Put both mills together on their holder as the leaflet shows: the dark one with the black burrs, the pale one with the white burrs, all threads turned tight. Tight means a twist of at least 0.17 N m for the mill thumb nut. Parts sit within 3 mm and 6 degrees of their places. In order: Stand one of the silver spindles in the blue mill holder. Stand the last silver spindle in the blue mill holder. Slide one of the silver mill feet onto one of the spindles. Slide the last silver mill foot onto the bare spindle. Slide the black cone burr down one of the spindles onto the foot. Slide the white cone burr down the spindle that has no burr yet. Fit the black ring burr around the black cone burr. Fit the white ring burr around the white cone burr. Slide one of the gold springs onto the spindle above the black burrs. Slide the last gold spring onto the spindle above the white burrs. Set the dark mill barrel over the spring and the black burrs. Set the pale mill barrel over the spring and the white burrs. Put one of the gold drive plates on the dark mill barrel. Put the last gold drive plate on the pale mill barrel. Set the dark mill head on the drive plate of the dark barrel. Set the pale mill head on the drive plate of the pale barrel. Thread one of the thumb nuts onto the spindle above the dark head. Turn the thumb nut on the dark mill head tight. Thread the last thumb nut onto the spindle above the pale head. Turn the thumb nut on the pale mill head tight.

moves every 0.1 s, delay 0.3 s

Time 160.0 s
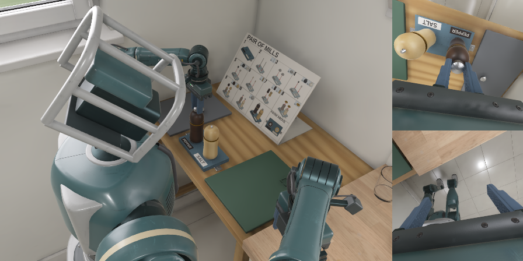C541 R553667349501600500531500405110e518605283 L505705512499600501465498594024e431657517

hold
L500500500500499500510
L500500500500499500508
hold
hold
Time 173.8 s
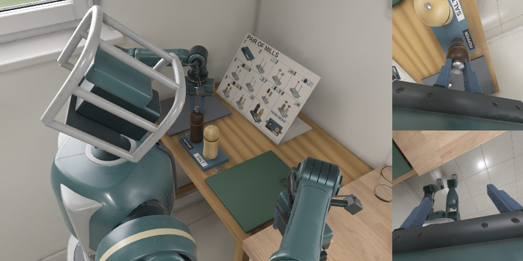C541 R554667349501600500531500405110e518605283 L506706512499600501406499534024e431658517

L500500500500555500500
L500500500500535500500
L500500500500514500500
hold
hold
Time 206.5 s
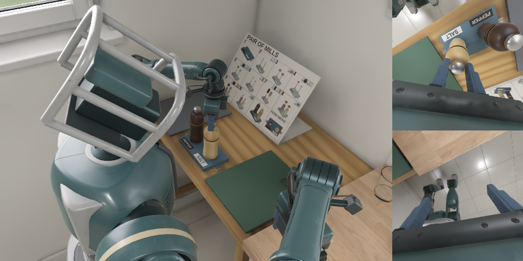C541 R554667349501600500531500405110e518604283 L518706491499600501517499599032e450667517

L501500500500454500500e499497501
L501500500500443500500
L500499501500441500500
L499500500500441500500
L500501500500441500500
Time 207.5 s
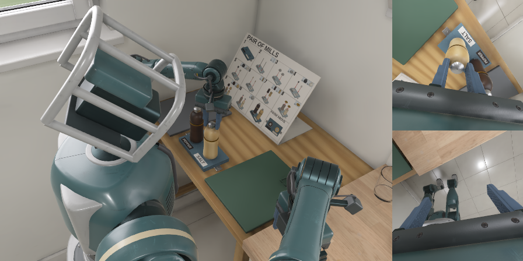C541 R554667349501600500531500405110e518605283 L518706491500600501402499520032e450667517

L500500501500441500500
L500500500500441500500
L500500500500440500500
L500500500500440500500
L500500500500441500500
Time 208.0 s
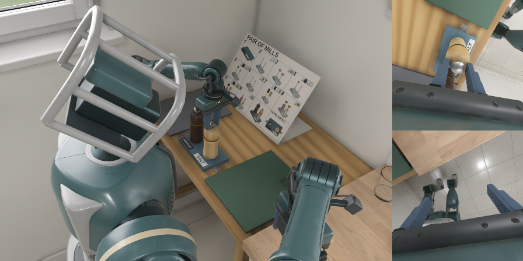C541 R553667349501600500531500405110e518605283 L518706491500600501438500422032e450668517

L500500500500441500500
L500500499500441500500
L500500499500441500500
L500500500500440501500
L500500500500440501500
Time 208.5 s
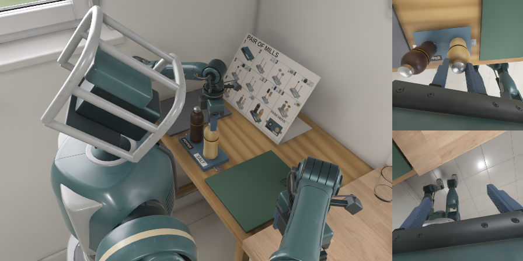C541 R553667349501600500531500405110e518605283 L518706491500600501541501409032e450668517

L500500500500441500500e500498500
L500499500501441500500
L500499500500440500500
L500500500500440500500
L500500500500445500500
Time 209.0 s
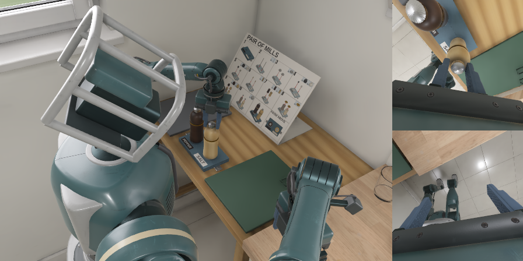C541 R554667349501600500531500405110e518604283 L518706491500600501600500494032e451668517

L500500500500465500500
hold
L500500500500498500500
hold
hold
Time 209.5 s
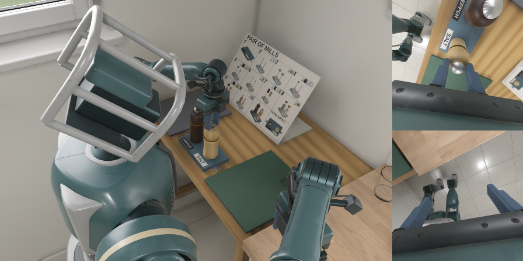C541 R553667349501600500531500405110e518604283 L518706491500600501569500572032e451669517

L500500500500500500489
hold
hold
hold
L500500500500504500500
L500500500500524500500
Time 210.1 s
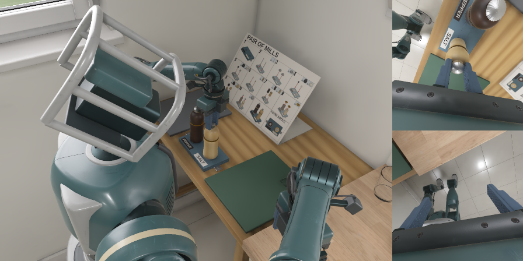C541 R554667349501600500531500405110e518604283 L518706491500600501569500572024e451669517

L500501500500546500500
L500501500500557500500
L500501500500559500500
L500501500500559500500
L500501500500560500500
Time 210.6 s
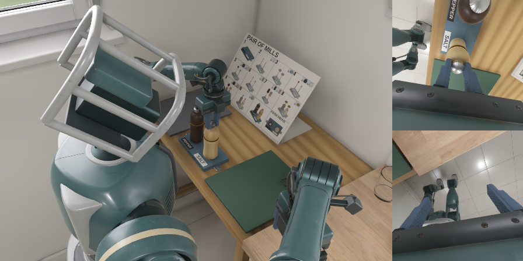C541 R553667349501600500531500405110e518604283 L518706491500600501594500535024e451669517

L500501500500560500500
L500501500500559500500
L500501500500559500500
L499501500500560500500
L499501500500560500500e498494501
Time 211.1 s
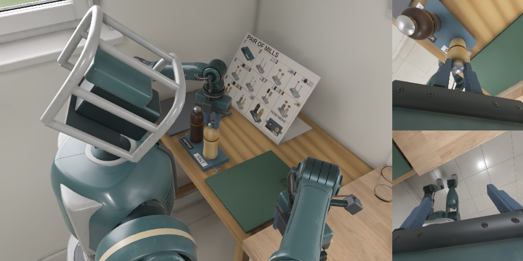C541 R553667349501600500531500405110e518604283 L518706491500600501574501433024e451669517

L500501500500559500500
L500501500500559501500
L500501500500560500500
L500501500500560500500
L500501500500559500500
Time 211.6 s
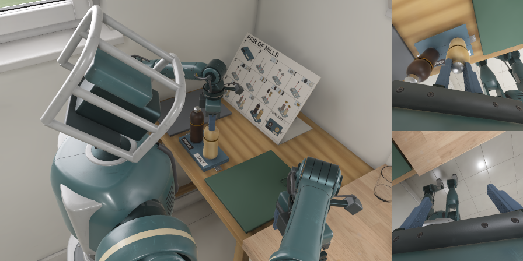C541 R553667349501600500531500405110e518605283 L518706491500600501475501403024e451667517

L500501500500559500500
L500501500500560500500
L500501500500560500500
L500501500500559501500
L500501500500559501500
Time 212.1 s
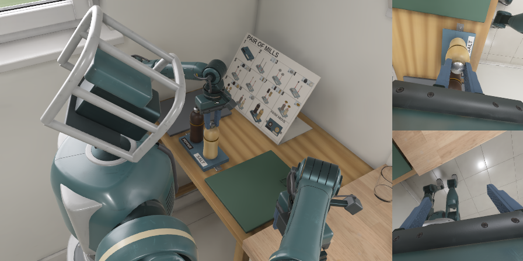C541 R553667349501600500531500405110e518605283 L518706491500600501402500478024e450667517

L500501500500559500500
L500501500500560500500
L500501500500560500500
L500501500500559500500
L500501500500555500500
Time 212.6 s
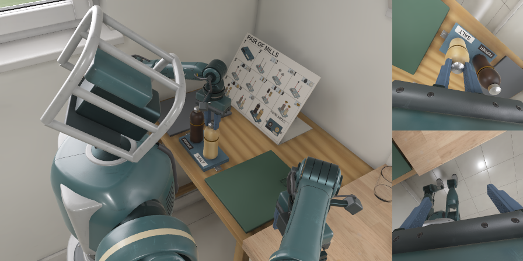C541 R553667349501600500531500405110e518605283 L518706491500600501436499576024e450667517

L500501500500535500500
L500501500500513500500
hold
hold
L500501500500500500510
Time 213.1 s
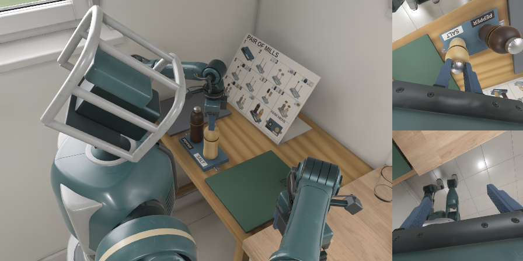C541 R553667349501600500531500405110e518605283 L518706491500600501515499599024e450667517

L500501500500500500508
hold
hold
L500499500500496500500
L500500500500476500500
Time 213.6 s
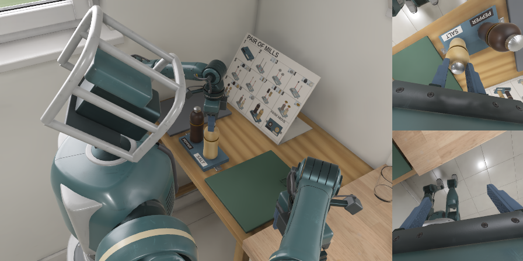C541 R554667349501600500531500405110e518605283 L518706491500600501517499599032e450667517

L500500500500455500500
L500500500500445500500e501497500
L500500500500443500500
L500500501500443500500
L500500501500442500500
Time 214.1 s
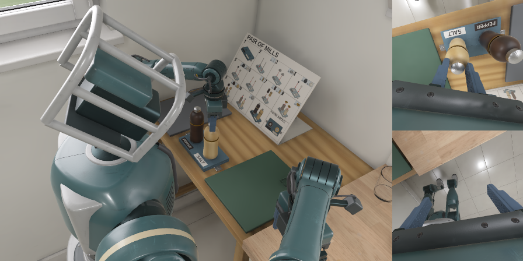C541 R553667349501600500531500405110e518604283 L518706491500600501473499596032e450667517

L500500500500442500500
L500500500500443500500
L500500500500443499500
L500500500500442499500
L500500500500442500500
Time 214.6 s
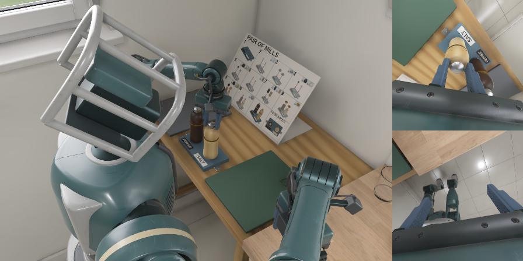C541 R553667349501600500531500405110e518604283 L518706491499600501403499523032e450667517

L500500500500443500500
L500500500500443500500
L500500500500443500500
L500500500500442500500
L500500500500442500500
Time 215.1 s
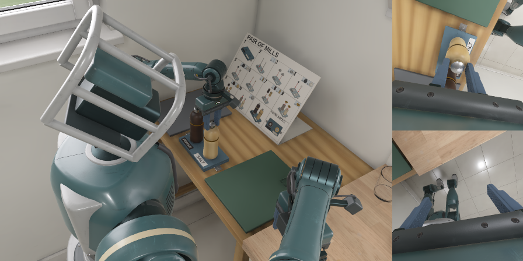C541 R554667349501600500531500405110e518604283 L518706491500600501432501427032e450668517

L500500499500442500500
L500500499500443500500
L500500500500443500500
L500500500500442500500e498497501
L500500500500442500500
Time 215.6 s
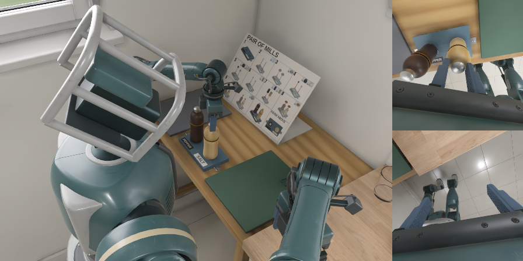C541 R553667349501600500531500405110e518604283 L518706491500600501531501405032e451669517

L500500500500447500500
L500500500500466500500
L500500500
L500500500500498500500
hold
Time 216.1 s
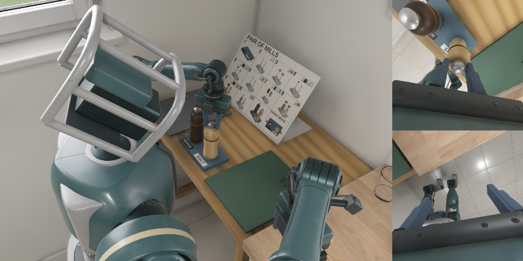C541 R553667349501600500531500405110e518604283 L518706491500600501597500474032e450668517

L500500500500500500468
hold
hold
hold
L500500500500504500500
L500500500500524500500
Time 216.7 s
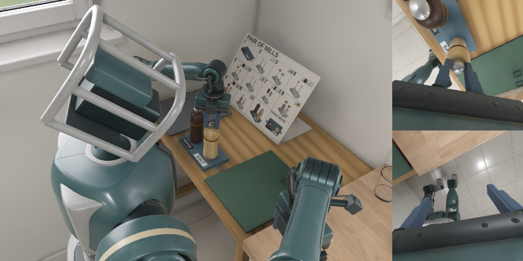C541 R554667349501600500531500405110e518604283 L518706491500600501598500480024e450668517

L500500500500544500500
L500500500500554500500
L500500500500556500500
L500500500500557500500
L500500500500557500500
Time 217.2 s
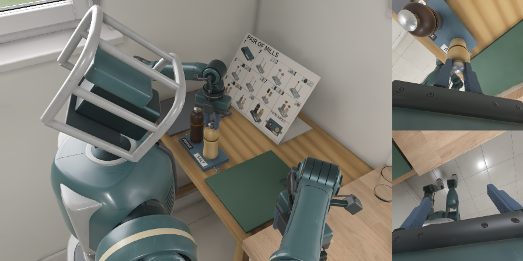C541 R554667349501600500531500405110e518604283 L518706491500600501586501449024e450668517

L500500500500557500500
L500500500500557500500
L500500500500557500500
L500500500500557500500
L500500500500557500500
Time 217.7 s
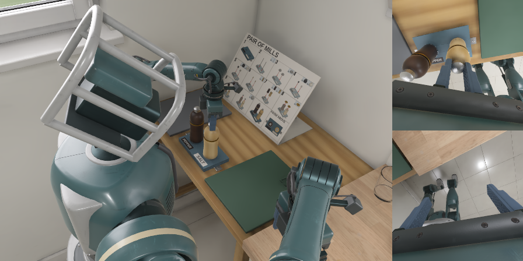C541 R554667349501600500531500405110e518604283 L518706491500600501489501401024e450668517

L500500500500557500500
L500500500500557500500
L500500500500557501500
L500500500500557501500
L500500499500557500500
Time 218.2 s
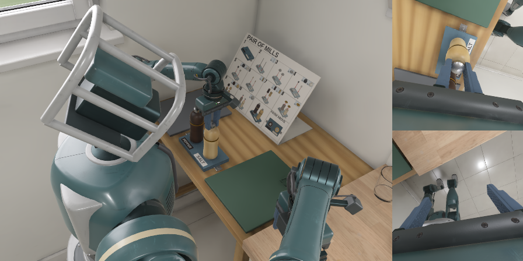C541 R554667349501600500531500405110e518604283 L518706491500600501408501460024e450667517

L499500499500558500500
L499500500500555500500
L500500500500538500500e499496501
L500500500500519500500
hold
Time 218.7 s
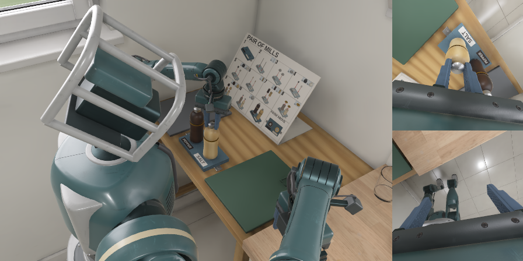C541 R553667349501600500531500405110e518604283 L518706491500600501419499558025e450667517

hold
hold
L500500500500501500521
hold
hold
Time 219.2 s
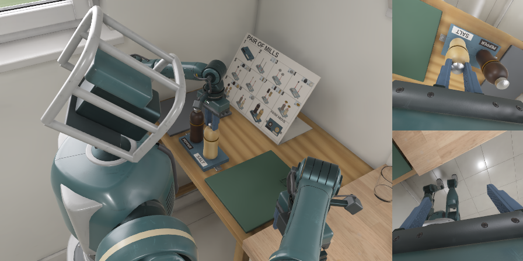C541 R554667349501600500531500405110e518605283 L518706491500600501436499577024e450666517

hold
hold
hold
L500497500
L500492500
L499483499
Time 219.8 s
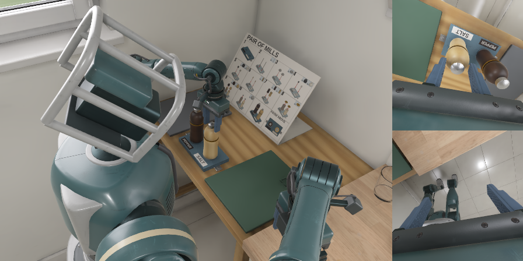C541 R553667349501600500531500405110e518605283 L518706491500600501437499577045e450666517

L498473497
L496465492e508490501
L493462485e507482502
L491463480e507478502
L489468478e507478501
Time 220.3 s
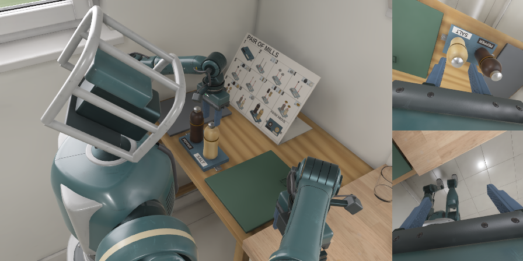C541 R554667349501600500531500405110e518605283 L517695489500600501437499577045e452664518

L491475480e506482501
L493484487e505489500
L496492493e503495500
L499497497e501498499
Le500499499
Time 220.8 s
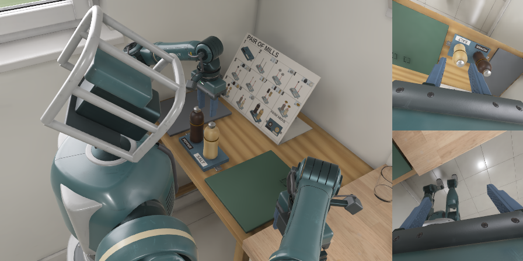C541 R553667349501600500531500405110e518604283 L513680479500600501436499577045e456654518

hold
hold
hold
hold
hold
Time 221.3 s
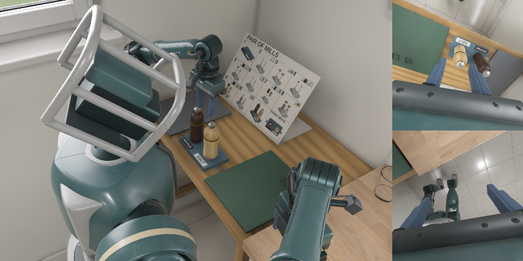C541 R554667349501600500531500405110e518604283 L512679479500600501436499577045e456653518

hold
L500500500500499500500
hold
hold
hold
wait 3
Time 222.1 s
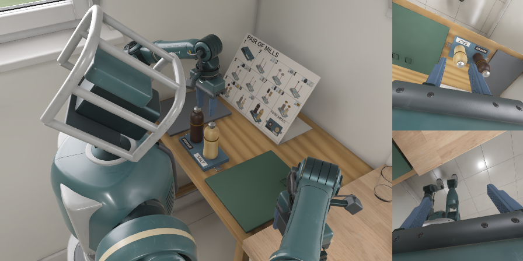C541 R553667349501600500531500405110e518604283 L512679479500600501436500577045e456653518

hold
hold
hold
hold
hold
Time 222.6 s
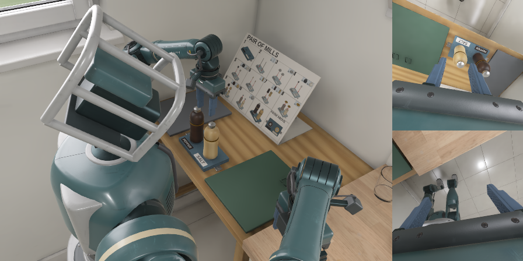C541 R553667349501600500531500405110e518604283 L512679479500600501436500577045e456653518

done
